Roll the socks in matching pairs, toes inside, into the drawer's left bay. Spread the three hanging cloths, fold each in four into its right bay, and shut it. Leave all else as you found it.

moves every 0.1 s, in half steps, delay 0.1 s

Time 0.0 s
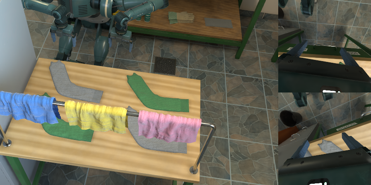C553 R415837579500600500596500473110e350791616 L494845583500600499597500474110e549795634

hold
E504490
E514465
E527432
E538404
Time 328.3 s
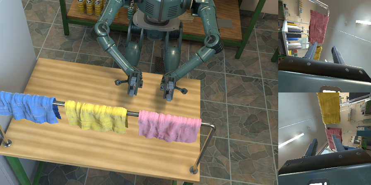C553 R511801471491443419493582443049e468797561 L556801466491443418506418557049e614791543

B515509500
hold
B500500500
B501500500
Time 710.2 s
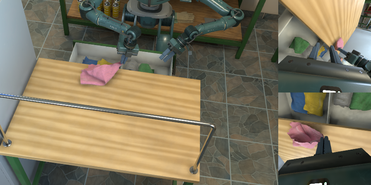C553 R499842552475597495595526518002e448789596 L554838556435567464441426468034e655800611

R537526510496484521500
R538532512494484521500
R536538512494486521500
R532538512494486519500
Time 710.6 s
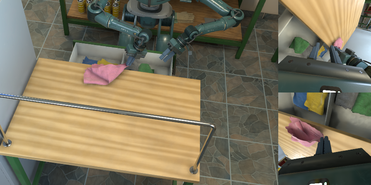C553 R506848554461591487587541528002e459790592 L554838556435567464441426468034e655800611

R523530511495490513500
R515520508497494508500
hold
hold
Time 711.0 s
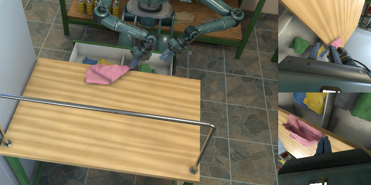C553 R511854556454587482581549532002e466792591 L554838556435567464441426468034e655800611

hold
R500500500
hold
R502502502498500502500e508490497
R502504504498500504500e512488497
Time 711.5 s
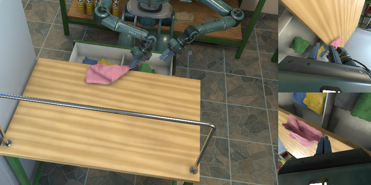C553 R511854556454587482581549532002e467793591 L554838556435567464441426468034e655800611

R503504508497498506500e514488496
R505506509497500508500e520486496
R505508511497500510500e526488495
R505508511497500510500e522494497
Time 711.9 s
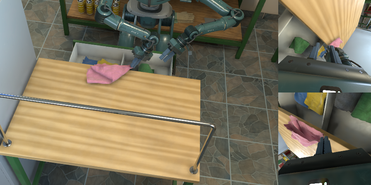C553 R512855557450584480578554531002e469790590 L554838556435567464441426468034e655800611

R505508511495500511500e526490497
R505508511495500509500e524490497
R505506507497500508500e522492497
R503502506e514492498 Le502494500
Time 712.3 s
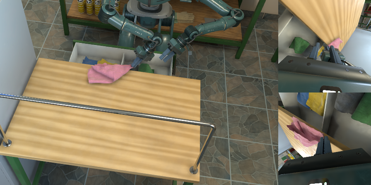C553 R513857560444580478574560529002e475788590 L554838556435567464441426468034e655800611

Re508492499
hold
hold
hold
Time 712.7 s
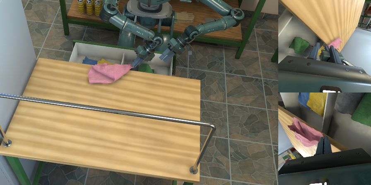C553 R513857560443579478573561529002e476787589 L554838556435567464441426468034e656799611

R500500500500500500510
R500500500500500500505
R500500500500500500505
hold
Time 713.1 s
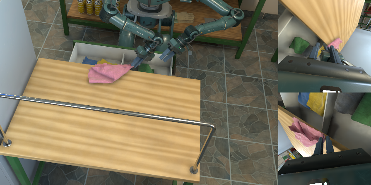C553 R513857560443579478574561529007e476787589 L554838556435567464441426468034e656799611

R500500500500500500508
hold
R500498500500500500505
R504494502502502496500
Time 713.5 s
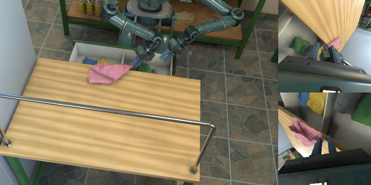C553 R513857560443579478574561529023e476787589 L554838556435567464441426468034e656799611

R506490503503504492503
R509482505504506485500
R513472509506506481500
R513468511506508479500
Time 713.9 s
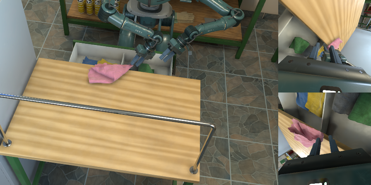C553 R515854561448584481579555528027e474786589 L554838556435567464441426468034e656799611

R512472513506510481503
R504476514506512481500
R498478514504516481500 L500500502
R490480515502518480500
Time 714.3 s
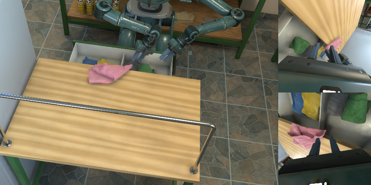C553 R516848564460591488588542523030e468784590 L554838556435567464441426468034e656799611

R484482520502520480500 L500500504
R476484523504520481500 L500500504
R472484521504518481503 L500500504
R470486520502518482500 L501500506
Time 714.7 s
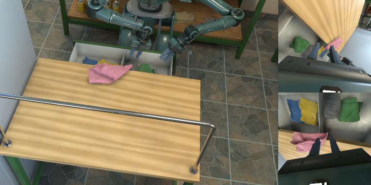C553 R513844568472596495595529511031e458784592 L554837557435567464441426468034e656799611

R468488520502518482500 L501500506
R468492520502520482500e439502527 L501500506
R468494518502520482500e437502531 L501500506
R468496516500520480500e438506535 L501500506500498500500
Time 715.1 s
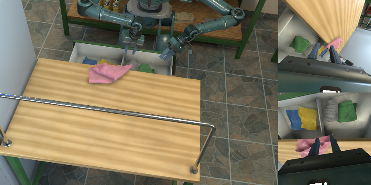C553 R506842572485599499599515498033e445784597 L554837558435567464441426468034e656799612

R467498512498520480500e436506540 L500502504500496500500
R465502510496522480500 L497502506500496502500
R465502508492522481500 L495502507500494502500
R461502509492522479500 L491504507500494500500
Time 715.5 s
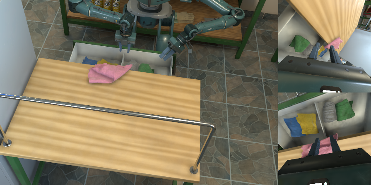C553 R499842575499600498598500482033e432786605 L554838559435567463442425467034e657799613

R459504509492522479500 L487506510500494500500
R457504507492522479500 L483508510500494500500
R455504507492522479500 L483508510500494500500
R455504507492522481500 L481508510500494500500
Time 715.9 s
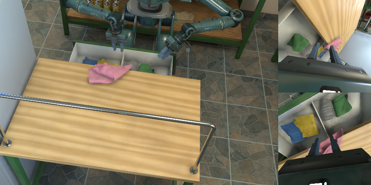C553 R490842576514599490593484467033e419788618 L551839561437567460444425464034e655802612

R453506507490524481500 L479510510500492500500
R455506507490524479500 L475510511500492500500
R456506505492522479500 L475510511500494500500
R458506503492522479500 L475510511500494500500
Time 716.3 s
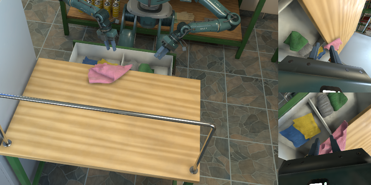C553 R481844578526594480583468454033e409790634 L546841563439567457446425461034e652806609

R458508503492522479503 L475510509500494500500
R460508503492522481500 L475512509500494500500
R464508500490522481500 L475512509500494500500
R468508500488524483500 L473512509500492500500
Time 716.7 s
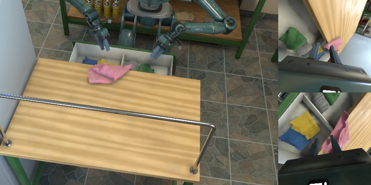C553 R472845578535588469568453444036e404789650 L541844565441567454448425459034e647811606

R468510498486524487500 L471514507500490500500
R467512496484524488500 L467516508500490500500
R467516494484524488500 L465516508500490500500
R469518493485524490500 L461518509500488500500
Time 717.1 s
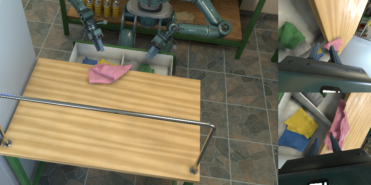C553 R465847578537580454552441439036e402787661 L534847567444567450451425455034e640817603

R471518493485524490500 L459518509500488500500
R473518493485524490500 L459520509500490500500
R473520493485522490500 L459520509500490500500
R477516493489518491500 L466516506500492500500
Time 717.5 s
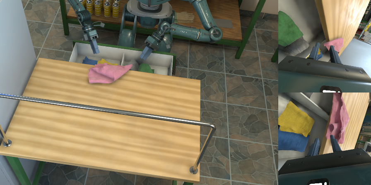C553 R459851576534572439536430438036e402786668 L526851568449567446454425452034e629825600

R485512496493512493500 L478510504
R494506497496506496500 L488504501500498500500
L496502500
R500500500
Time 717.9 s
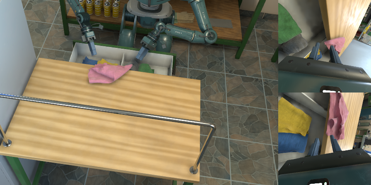C553 R457853575532567433529426439036e402786670 L522853569451567444456426450034e623829599

hold
hold
R500500500500502500500 L500500500498500498500
R500502500 L498502500496502496500
R500504500500502500500 L494502503491504493500
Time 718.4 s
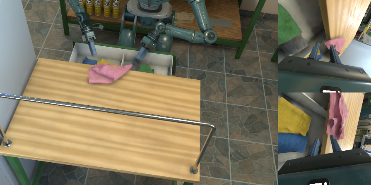C553 R457853575531567433528426439036e402786670 L522853569451567444455425451034e622829599

R500506498500504500500 L493504505486506487497
R500506498500504500500 L491506505484506486500
R500506498500504500500 L490506503482506484500
R500506496500504500500 L490506501482506484500
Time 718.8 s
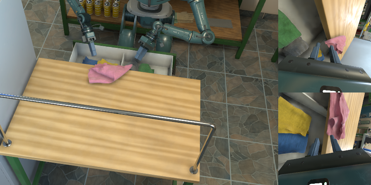C553 R457855575530567432527426439036e402786669 L520854570454565439447425460031e619830598

R500508496500506500500 L490506501482508484500
R501508494500506500500 L490506501482508484500
R501506494500504500500 L492506501482506484496
R501506494500504500500 L492506501482506484500
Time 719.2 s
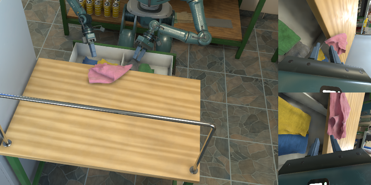C553 R457856574527567431525426438036e402787667 L518855570459562433436428473031e615830596

R500506496500506500500 L492506499482506484497
R499506494500506500500 L492506499480508484500
R501506494500504500500 L494506499482508484500e481492488
R501506494500504500500 L494506499484508482500
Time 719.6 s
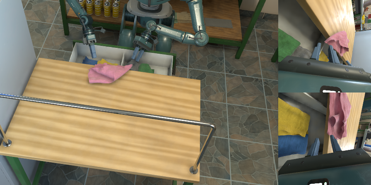C553 R457857573525567430522426437036e402789666 L516856570462557427427433486026e610830595

R501508492500504500500 L494506497484506480500
R501508492500504500500 L493508495484506480500
R503506490500504500500 L493508495484508480497
R505506489500506500500 L493508493486508480500
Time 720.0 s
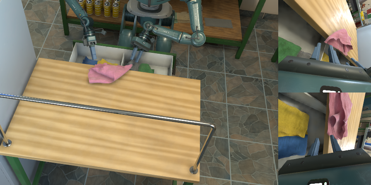C553 R457859571523567429521426436036e402791664 L515858569466553422417444497025e606828592

R505506489 L493506491486506480500
R503506488500504500500 L495506489483506478500
R503504488500504500500 L495506489484508480500
R503504488500504500500 L494508487488506483500
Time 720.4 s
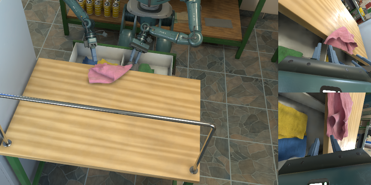C553 R458860569520567429518426435036e402793661 L513859568470549418410458507023e601827591

R504504485500504500500 L492506487493504489500
R504504485500504500500 L492506485497502492500
R504504485500504500500e504506481 L494506481500502496500
R504504485e504504481 L493506477500502498500
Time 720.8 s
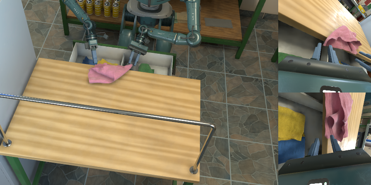C553 R459861566518567428517426435036e403795658 L512860564472547416407465512023e599825589

R504504483500502500500e504506481 L493506475498502498500
R503504488500502500500 L496506478
R503500490 L496502486
L499500492
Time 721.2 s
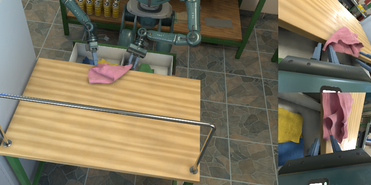C553 R460862563517567428516426435036e404796655 L511862560472547416407466513023e598824589

R502500498500502500500 L498500498
hold
hold
R498502500 L500500500500500498494
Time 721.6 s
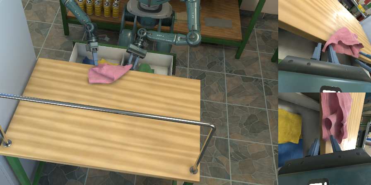C553 R460862562517567428515426435036e404797654 L511861559471547416407466513023e598824588

R498504500 L500500500500500498490
L498500498500500500500
R500504500 L498500498500500502496
R500504500
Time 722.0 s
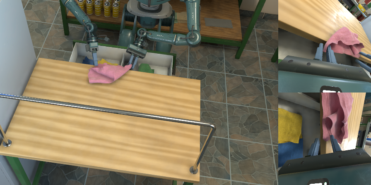C553 R460862562517567428515426435036e404797654 L510862559472547416407467513009e598824588

R500504500500498500500 L498500500500500500497
R500504500
hold
R500504502 L498502498
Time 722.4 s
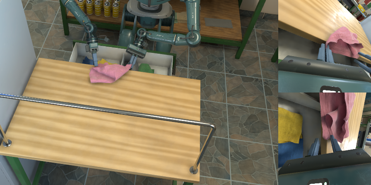C553 R460863562517567428516426435036e404797654 L510861559472547416407467513002e598824588

hold
R500502500
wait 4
R502498502498502500497
R507494505
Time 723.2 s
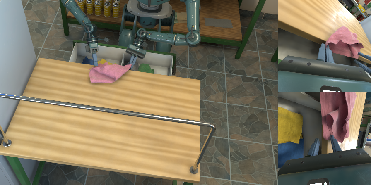C553 R460864562517567428516426435036e404797654 L510862559472547416407467513002e598824588

R509494505500504500497
R506492501500504500491
R506494499
R506494497498502498494
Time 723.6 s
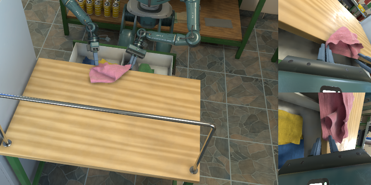C553 R461862563515566427514425435024e404798654 L510862559472547416407467513002e598824588

R506494497
R504496498498502500496
R502496496
R502496496498500500495
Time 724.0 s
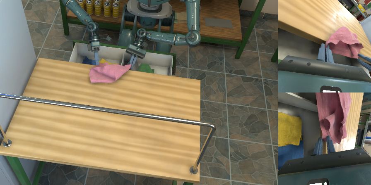C553 R462861563515565426513424436014e404798653 L510862559472547416407467513002e598824588

R502494496
R502496498498500500497
R502496498
R499494494
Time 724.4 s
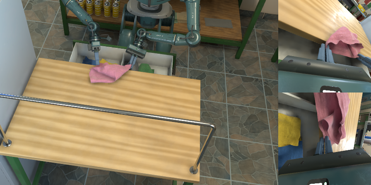C553 R462860562515565425513424437004e404798653 L510862559472547416407467513002e598824588

hold
R500496496498500498500
R500498496
R500500498500500500495
